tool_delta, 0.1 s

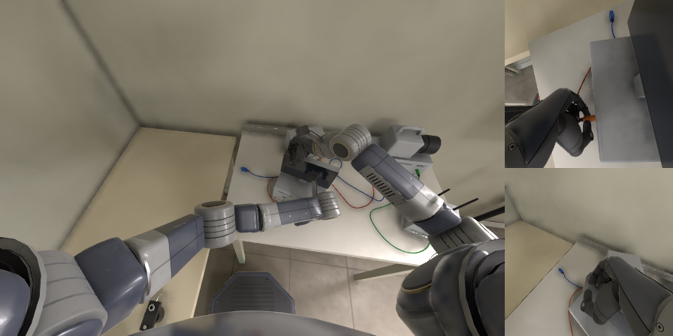R 121 532 398, -44 89 -9, 1 10 99, 3, tips 17 33 106, 18 60 107, 6 44 74, -10 40 66, -21 39 59. L 209 728 290, 51 82 25, 86 -51 -8, 0, tips 14 -38 105, 19 -57 107, 6 -45 62, -11 -43 56, -22 -42 51. Base. Head 0 56. Camera 777, 0 83 56, 100 0 0

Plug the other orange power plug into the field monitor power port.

R493500513504499502507i495514508m500500500r500500500l500500500 L511505502499501498500t509471474i508531473m500500500r500500500l500500500 B500500500
